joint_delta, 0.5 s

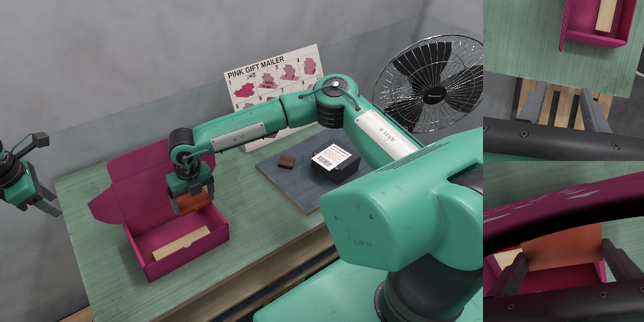R joints 99 7 -108 78 -78 76 -109, 619 49 117, 0 -1 -100, -5 -100 1, 94. L joints 105 54 -98 79 113 -86 -64, 670 363 264, 4 -31 -95, -100 -3 -3, 44. Torso joints 620. Base. Camera 5 256 866, 63 -37 -68, -52 -85 -2

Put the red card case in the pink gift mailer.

R487450505439501501457489 B500500500
